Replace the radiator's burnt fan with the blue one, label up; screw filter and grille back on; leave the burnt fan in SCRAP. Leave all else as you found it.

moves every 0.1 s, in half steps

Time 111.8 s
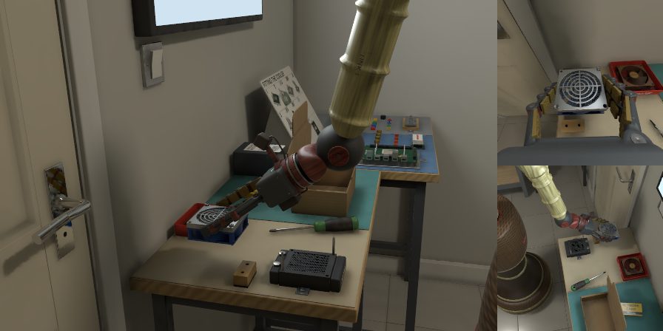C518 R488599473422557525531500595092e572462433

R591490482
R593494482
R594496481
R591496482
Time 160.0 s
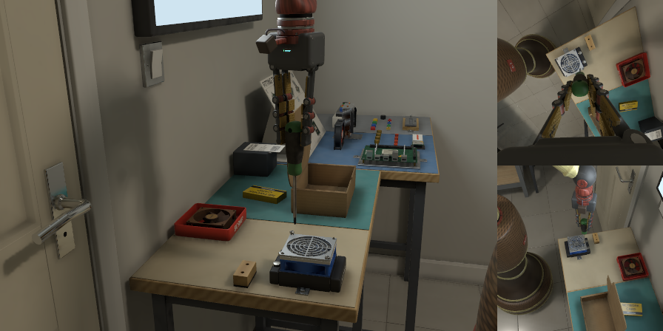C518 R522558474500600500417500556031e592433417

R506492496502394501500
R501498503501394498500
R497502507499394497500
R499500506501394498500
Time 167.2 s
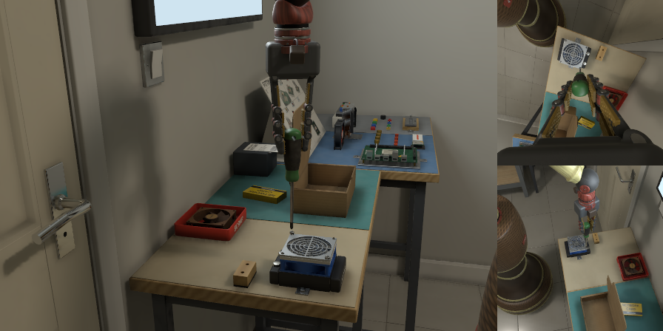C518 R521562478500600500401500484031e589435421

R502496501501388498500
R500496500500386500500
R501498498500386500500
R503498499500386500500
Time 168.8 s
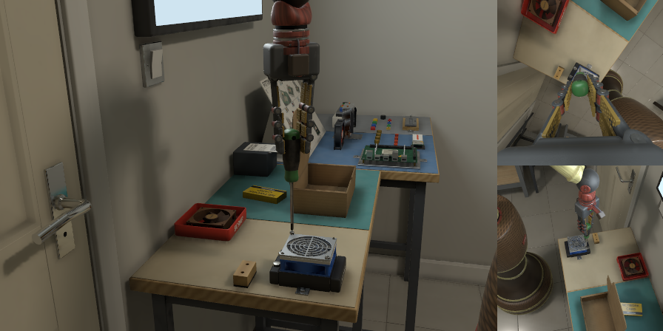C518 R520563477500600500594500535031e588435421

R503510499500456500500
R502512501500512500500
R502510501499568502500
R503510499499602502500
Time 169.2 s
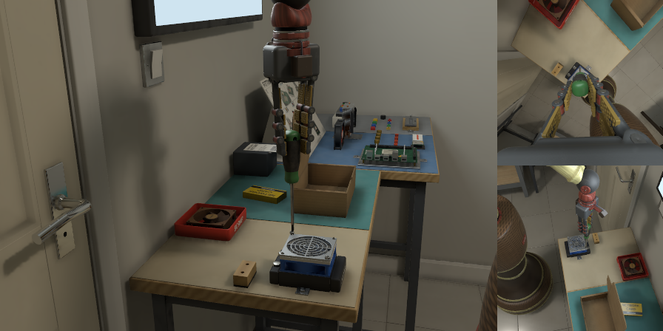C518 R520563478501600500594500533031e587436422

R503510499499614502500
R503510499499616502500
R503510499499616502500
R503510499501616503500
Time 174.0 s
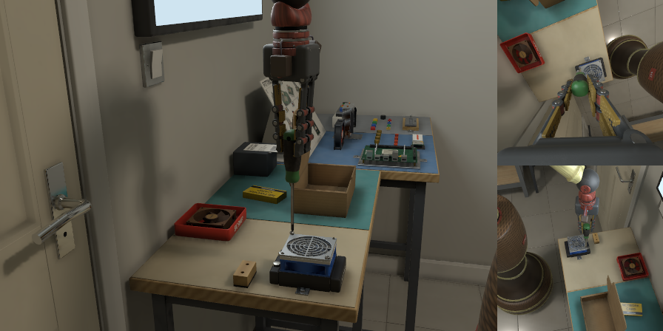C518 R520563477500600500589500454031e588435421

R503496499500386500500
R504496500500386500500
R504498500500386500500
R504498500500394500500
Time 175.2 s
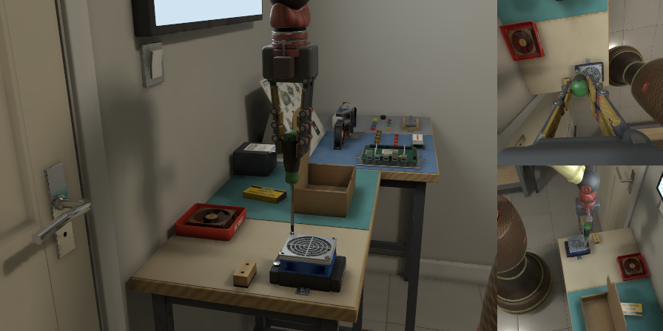C518 R520564477501600500588499453031e587436422

R504512500501616503500
R504512500501616503500
R504512500501616503500
R504512502501616503500
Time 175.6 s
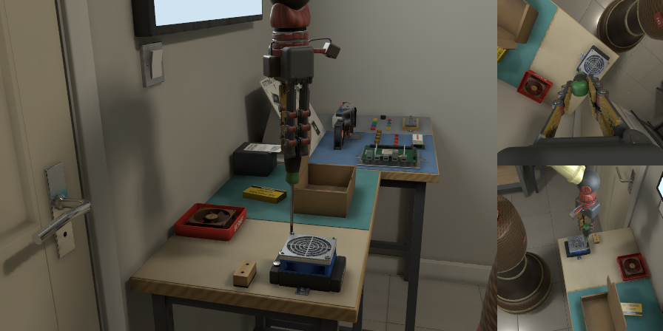C518 R520564478501600500524500403031e587436422

R504512502501616503500
R504512500501616503500
R504512500501616503500
R504512500501616503500
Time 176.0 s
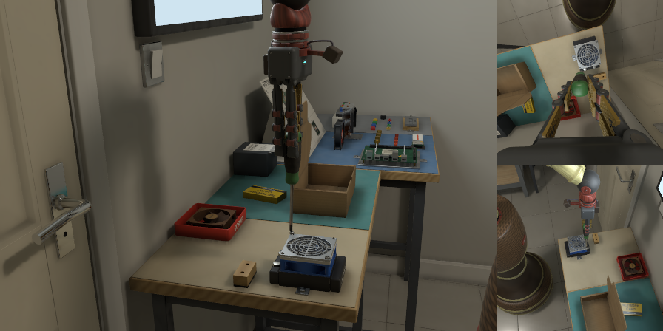C518 R520564478501600500445500417031e587436422

R504512500501616503500
R504512500502616501500
R505512498500616500500
R505512498501616503500
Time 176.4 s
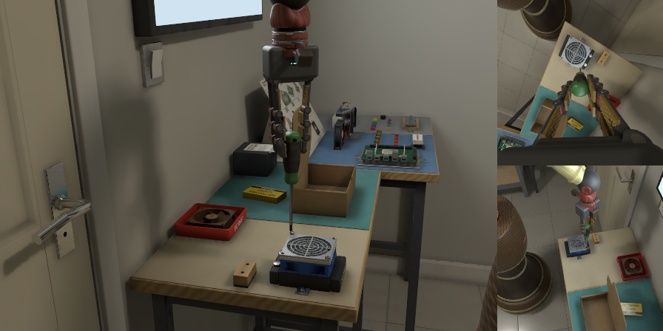C518 R520564478501600500401501485031e587436423

R507512499501616503500
R507512499501616503500
R505512498499618502500
R503512497500618500500
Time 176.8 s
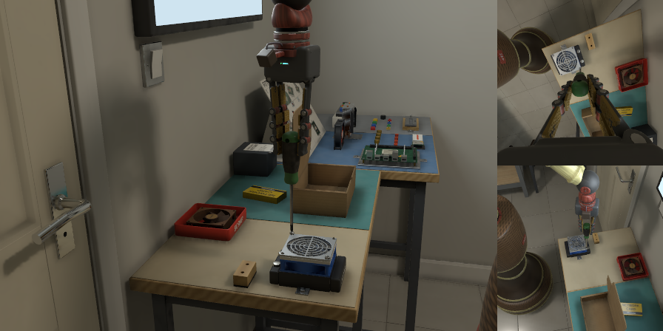C518 R521564478500600500423501564031e587436422

R503512497500616500500
R505510498501608503500
R505500498501570503500
R505490498499520502500
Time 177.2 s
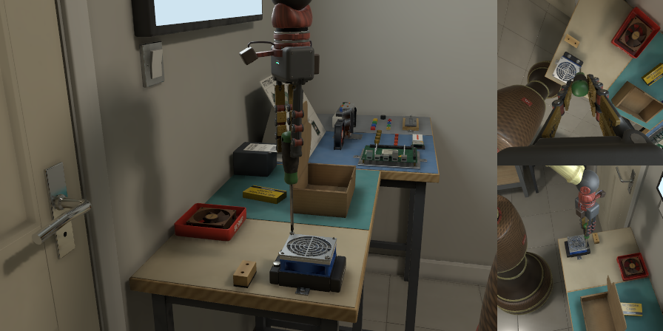C518 R521564478500600500473500596031e587436422

R504486500500460500500
R504486500500414500500
R503492499500392500500
R503494499500386500500
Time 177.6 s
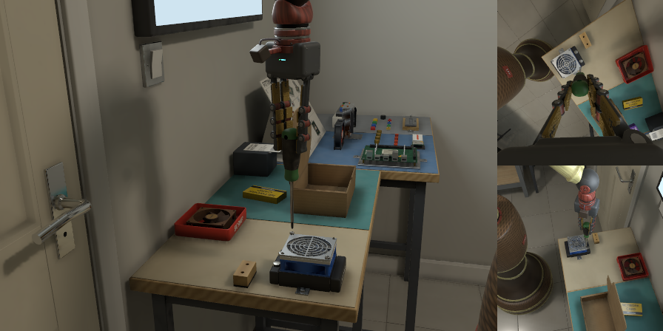C518 R521562478500600500422500563031e588435421

R502492501502386501500
R502492501502386501500
R502494501501386498500
R503494499501386498500
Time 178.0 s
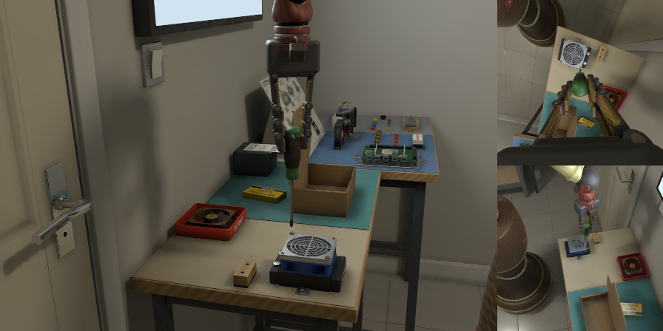C518 R521561478500600500401500484031e589435421

R500494500500388500500
R501492498500388500500
R503492499501386498500
R503494499501386498500
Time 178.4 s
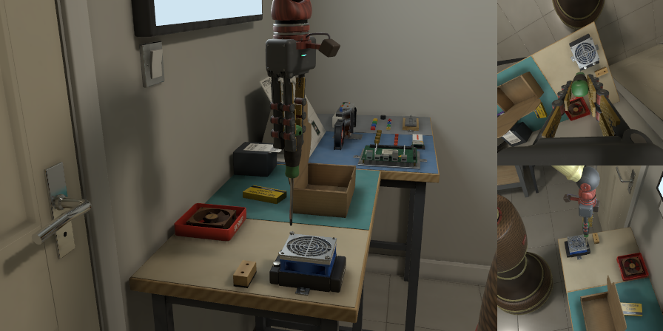C518 R520560478500600500446500416031e589435421

R503494499500386500500
R503494499500386500500
R503492499500386500500
R503492499500388500500
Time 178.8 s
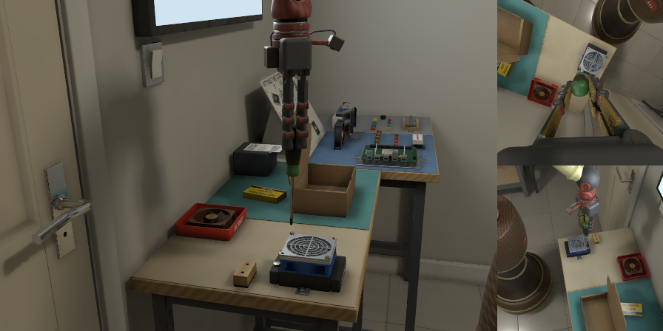C518 R520560478500600500526500403031e589434421

R503494499500388500500
R503494499500386500500
R503494499502386501500
R503492499502386501500
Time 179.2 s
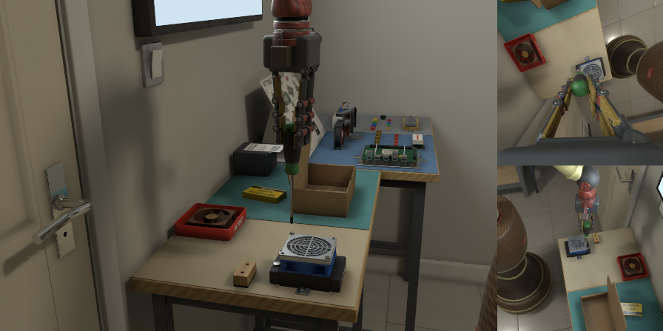C518 R520559477500600500589500454031e589434420

R503492497501386498500
R503492499501386498500
R502494501500388500500
R504494500500394500500
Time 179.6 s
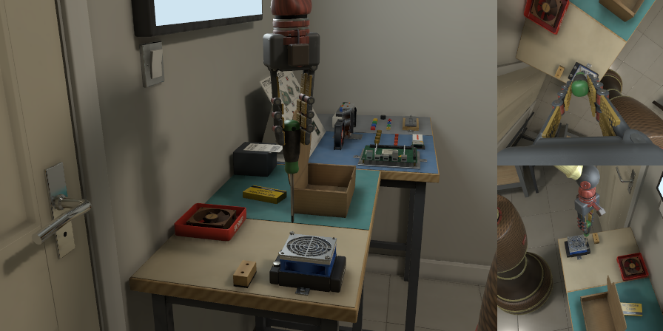C518 R520558477500600500594500535031e589434420

R504494500500432500500
hold
hold
hold
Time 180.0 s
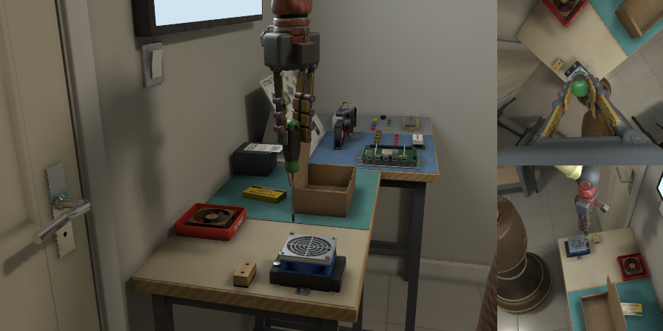C518 R521558477500600500585500553031e590434420

R500516500
R499534502500498500500
R500536500
R502524501499508502500
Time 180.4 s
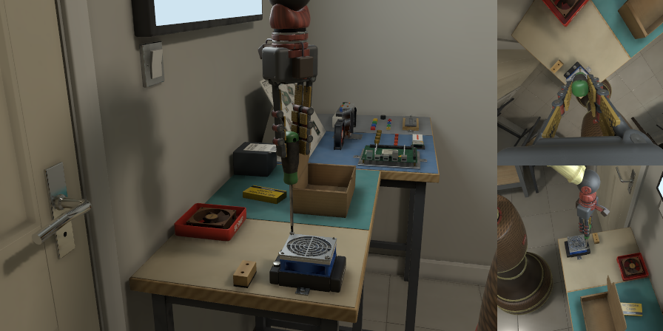C518 R520564478501600500585500553031e587436422

R504508500501548503500
R505508498499588502500
R504508500500610500500
R504508502498614499500
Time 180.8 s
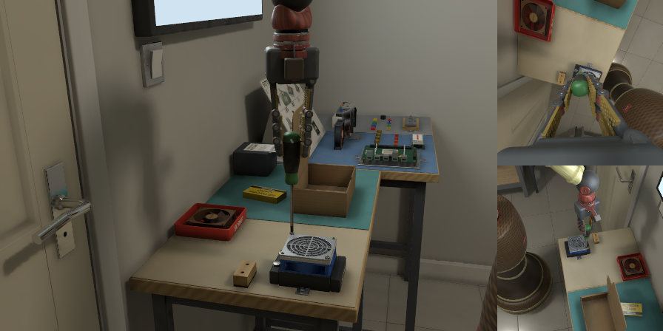C518 R520564478500600500600500493031e587436422

R504508500497614501500
R505508498499616502500
R506508496499616502500
R505508498499614502500
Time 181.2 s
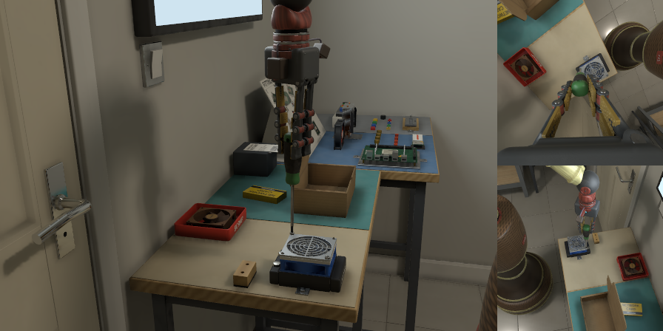C518 R521564478500600500562500421031e587436422

R505508498499614502500
R505508498499616502500
R505508498499616502500
R506508496499616502500
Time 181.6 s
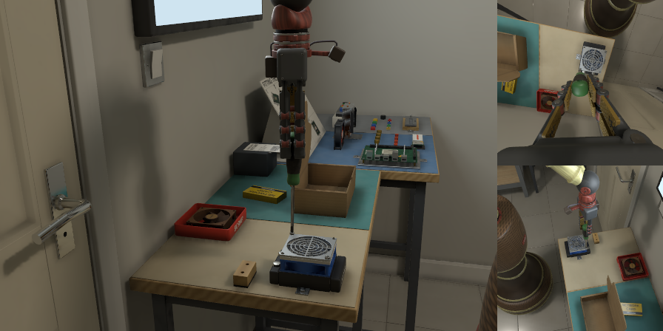C518 R521564478501600500483500402031e587436422

R504508495501616503500
R504508495501614503500
R503508497499614502500
R503508499499616502500
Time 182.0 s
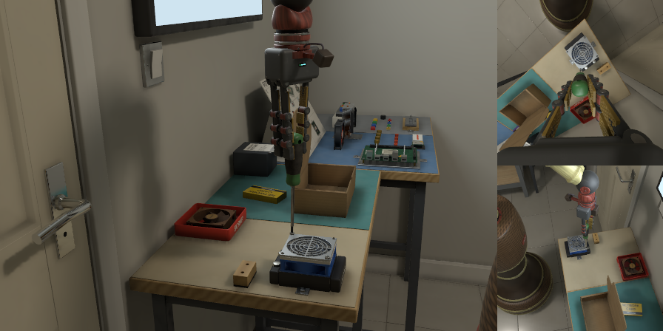C518 R521564477501600500415501447031e587436422

R503508497499616502500
R503508497501614503500
R503508497501614503500
R503508497501616503500
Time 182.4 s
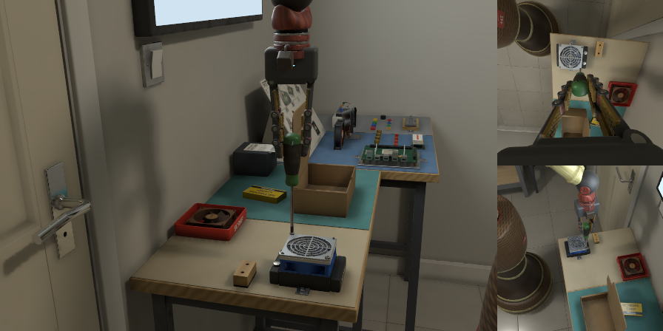C518 R521564477500600500404500527031e587436422

R503508499499616502500
R503508499499614502500
R503508499500614500500
R503506499502608501500
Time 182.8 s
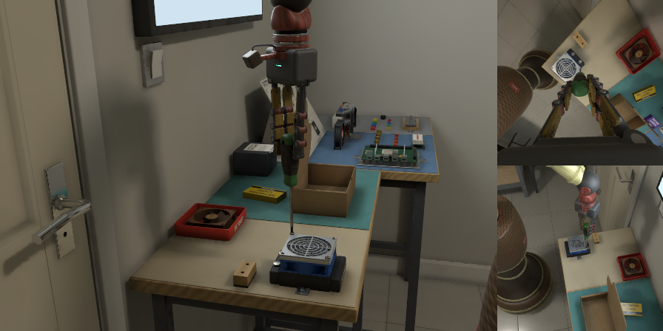C518 R520565477500600500455501589031e587436422

R503494499502570501500
R505484498500520500500
R505482498500458500500
R505488498500412500500
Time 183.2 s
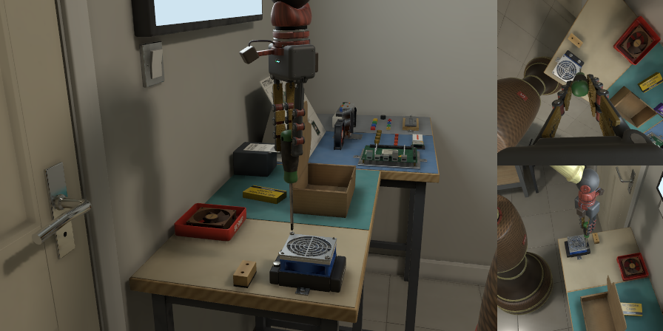C518 R520563477500600500453500588031e588435421

R505496498500392500500
R504498500500388500500
R504498502500386500500
R504496502500386500500
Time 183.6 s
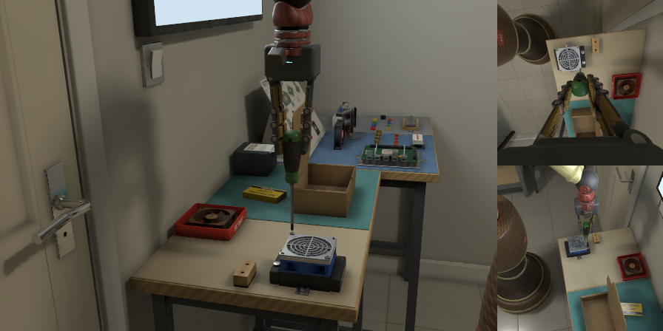C518 R521563477500600500403500525031e588435421

R504496502500388500500
R504496500500388500500
R504498500501386498500
R504498502503386499500
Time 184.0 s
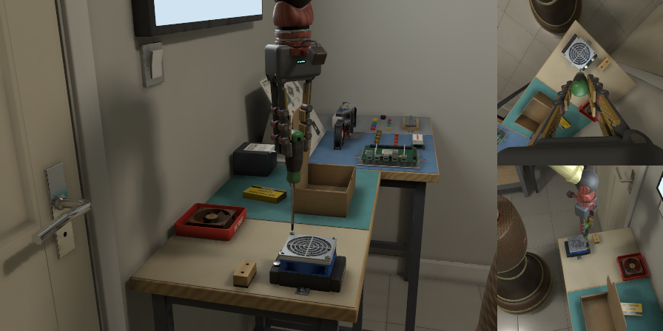C518 R521563477501600500416500445031e588435421

R501498503500386500500
R502496501500386500500
R502496501500386500500
R502496501500386500500
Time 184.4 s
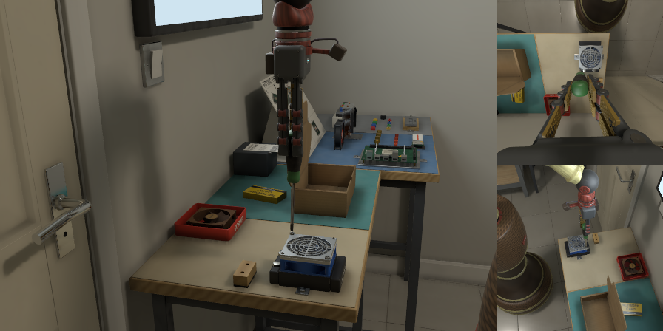C518 R521563478500600500485500401031e588435421

R502498501500388500500
R502498501502388501500
R502498501502386501500
R500496500501386498500
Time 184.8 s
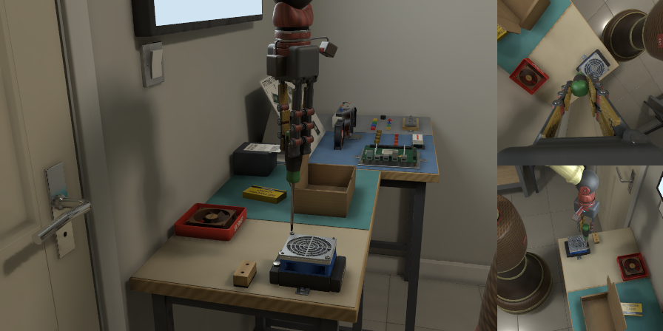C518 R521563478500600500563500422031e588435422

R500496500501386498500
R500498500500386500500
R503498499500386500500
R503496499500388500500
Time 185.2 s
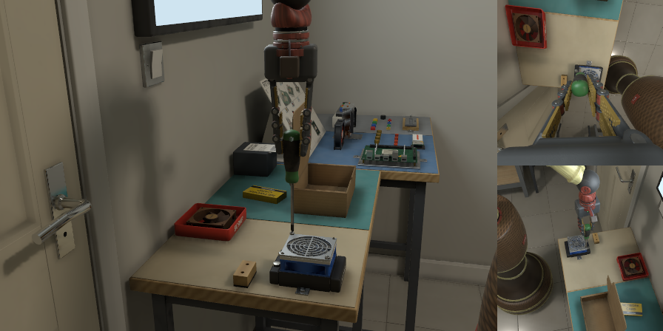C518 R520563478500600500599499484031e588436422

R501496498500388500500
R501498498500394500500
R501506498500432500500
R503512499500482500500
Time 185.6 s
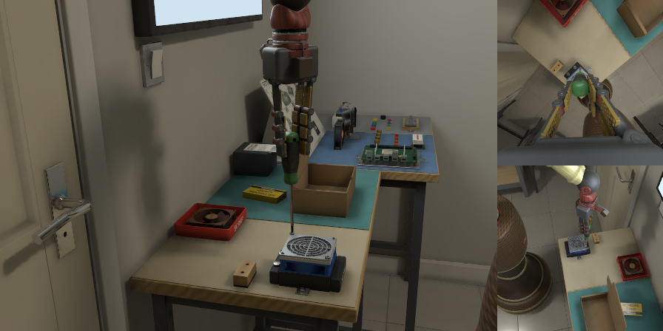C518 R520564478500600500585500552031e587436422

R504510500499542502500
R504508500499588502500
R504508500500610500500
R504504500498616499500
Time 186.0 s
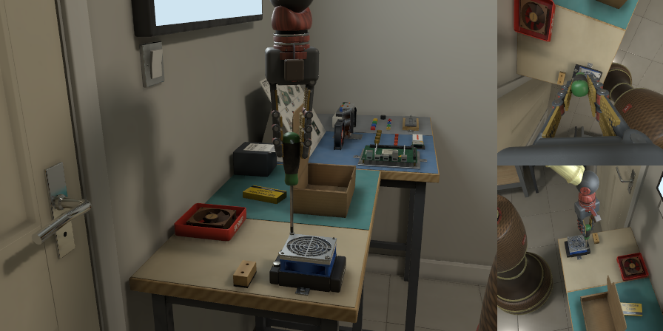C518 R520565478500600500600500493031e587436422

R504504500497616501500
R504504500499616502500
R505504498499616502500
R505504498499616502500
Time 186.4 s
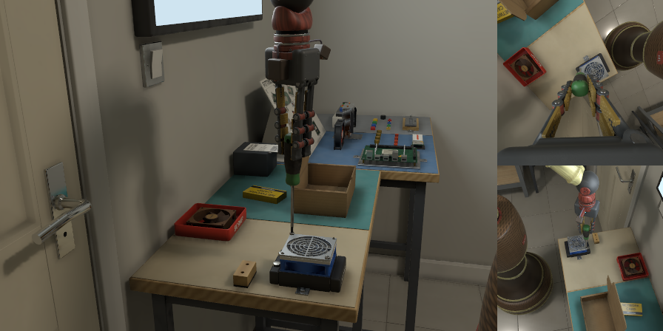C518 R521565478500600500561500421031e587436422

R505504498499616502500
R503504497499616502500
R503504497499616502500
R503504499499614502500
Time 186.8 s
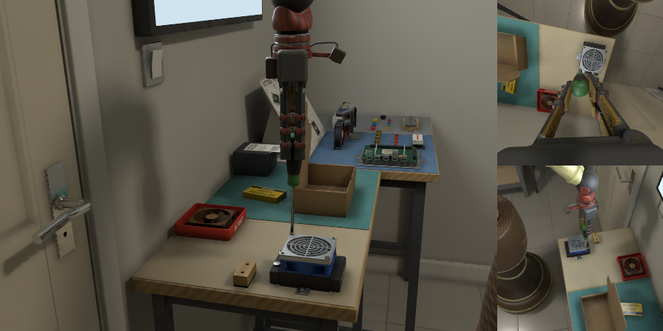C518 R521565477501600501482501402031e587436422

R504504500499614502500
R503504499499616502500
R503504497499616502500
R503504497499616502500
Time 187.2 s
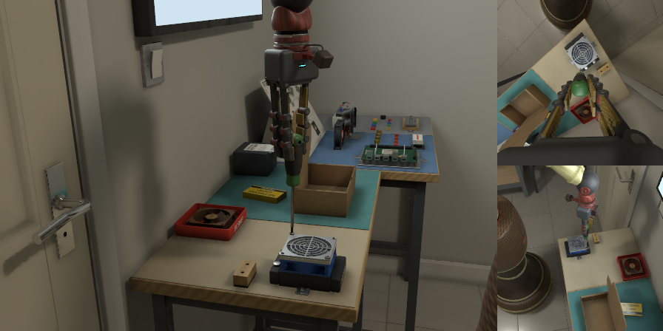C518 R521565477501600500415501447031e587436422

R503504497499616502500
R503504497499616502500
R503504499499616502500
R503504499499616502500
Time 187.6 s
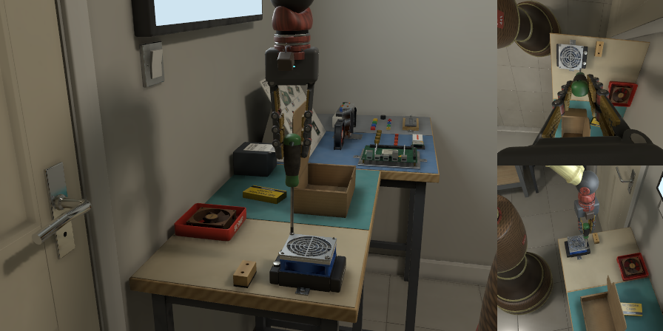C518 R521565477500600500404500527031e587436422

R501504498500616500500
R501504498500616500500
R503504499500616500500
R503504499499608502500
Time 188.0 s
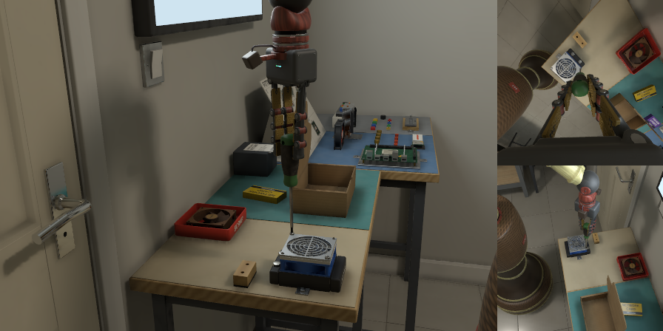C518 R520565477500600500455500590031e587436422

R504504500499568502500
R503504499500528500500
hold
hold
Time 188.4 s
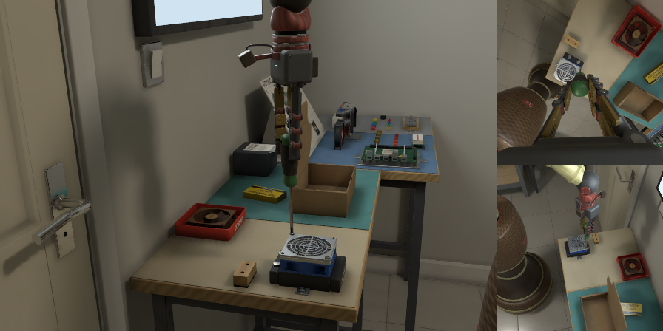C518 R520565477501600500475500597031e587436422

R504494500
R505484498499494502500
R505482498500458500500
R504488500500418500500
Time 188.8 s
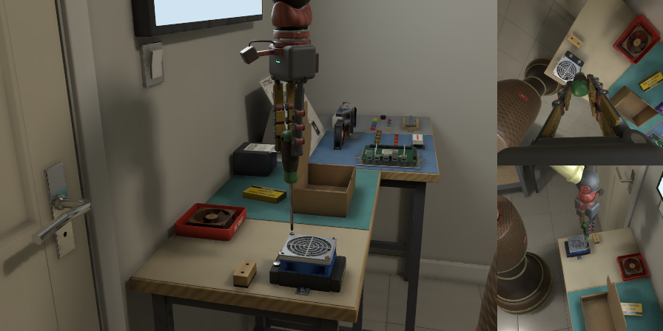C518 R520563477500600500455500589031e588435421

R504496500500400500500
R504498500500398500500
R504498500500396500500
R504498500500396500500
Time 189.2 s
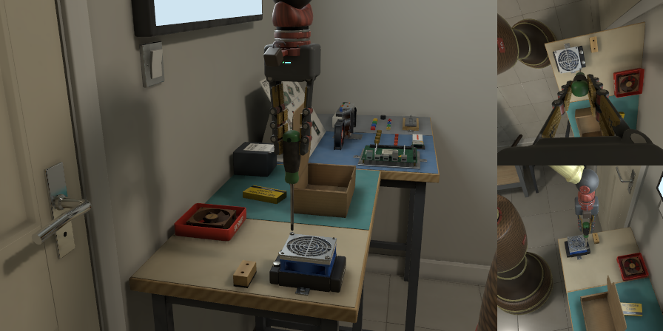C518 R521563477500600499406500534031e588435421

R504496502500396500500
R504496502502396501500
R504498502502396501500
R504498500501396498500
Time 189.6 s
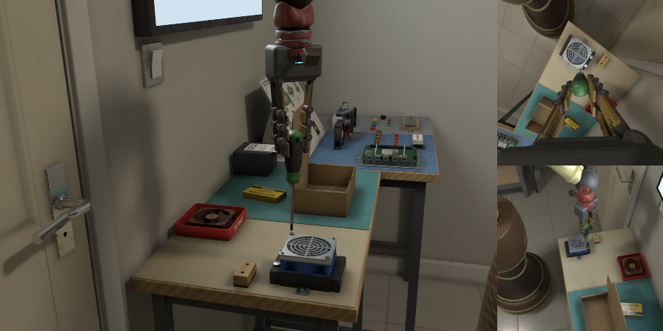C518 R521563477500600500409500459031e588435421

R502498501501396498500
R502496501500396500500
R502498501500396500500
R502496501500396500500
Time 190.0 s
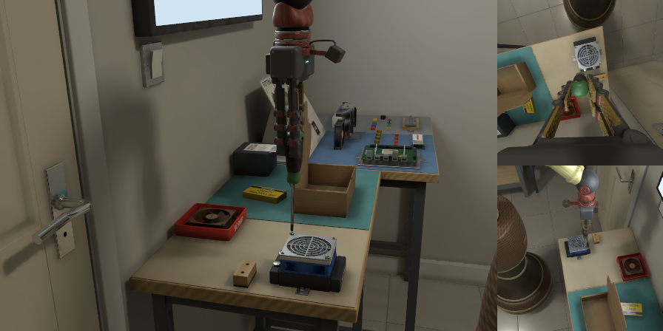C518 R521563477500600500463500407031e588435422

R502496501500396500500
R502496501502398501500
R502498501502398501500
R502500501501402498500
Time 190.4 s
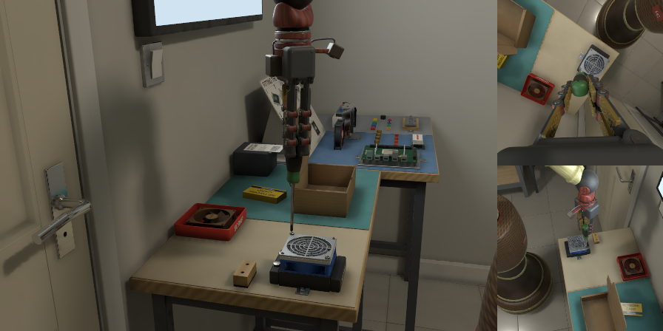C518 R521564478500600500536500407031e588435422

R502506501501438498500
R502512501500484500500
R503508499499542502500
R505506498499586502500
